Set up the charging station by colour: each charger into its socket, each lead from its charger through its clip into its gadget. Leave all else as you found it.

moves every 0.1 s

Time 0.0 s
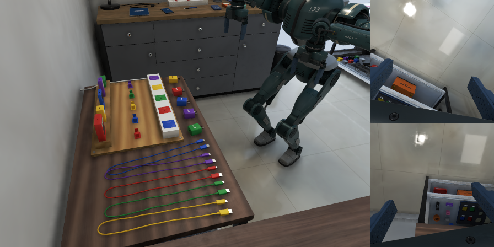C538 R563605563500600500555500416110e558561637 L633628493501600500555500417110e701583463

hold
R500497500 L500497500
R500492500e500491500 L500491500e500491500
R500486500e500485500 L500486500e500485500
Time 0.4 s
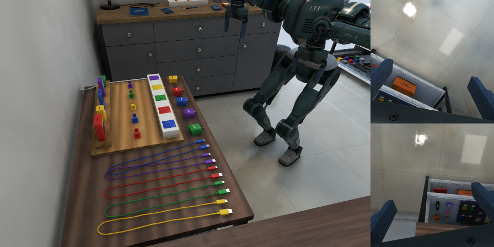C538 R563602563500600500555500416110e559559637 L633625493501600500555500417110e700582463

R500486500e500485500 L500486500e500485500
R500493500e500492500 L500493500e500492500
L500498500
hold
hold
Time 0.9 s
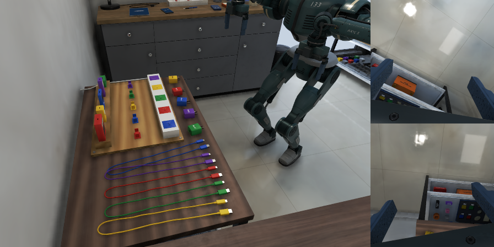C538 R563599563500600500555500416110e558555637 L633622493501600500555500417110e701578463

hold
B501501500
B505503498
B511507496
B517511493
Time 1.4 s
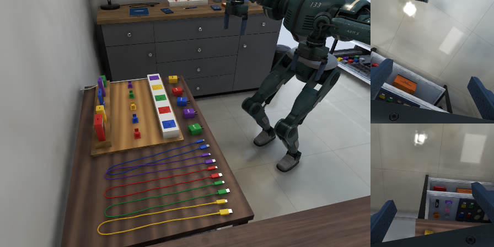C538 R562599562500600500554500416110e558555636 L632622491501600500555500416110e699578461

B524516490
B530520487
B536524485
B541526484
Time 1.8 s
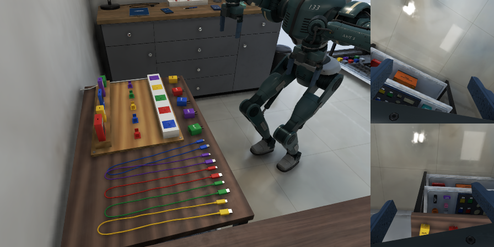C538 R555599552500600500551500414110e554555627 L622622479501600500552500414110e688578447

B546529482
B550532480
B553534479
B556536478
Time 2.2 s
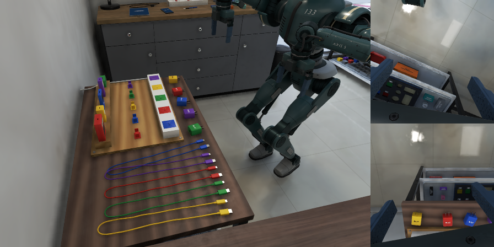C538 R541599535500600500546500411110e545555611 L603622458501600500546500411110e670578424

B558537477
B559538476
B560538476
B560538476
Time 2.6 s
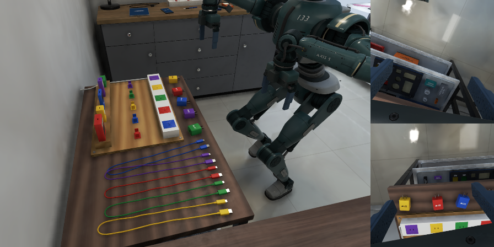C538 R524599517500600500539500408110e534555593 L581622436501600500540500408110e645578398

B559537476
B557536477
B555535478
B551533479
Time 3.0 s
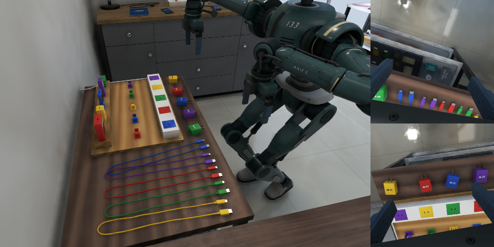C538 R507599502500600500533500406110e522555577 L558622417501600500534500406110e620578375

B548531480
B543528483
B538525485
B532521487
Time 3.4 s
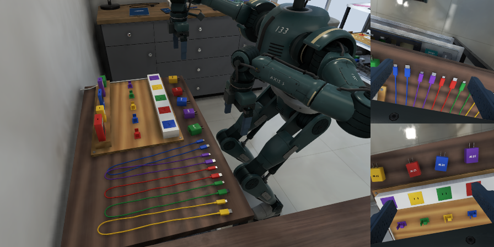C538 R495599492501600500529500404110e512555565 L543622405501600500529500404110e599578358

B527517489
B521513491
B514509494
B507505497
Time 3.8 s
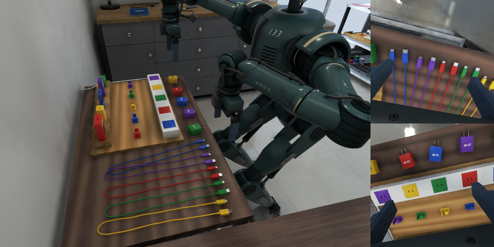C538 R488599487501600500526500403110e507555559 L533622398501600500527500404110e588578350

hold
hold
hold
hold
hold
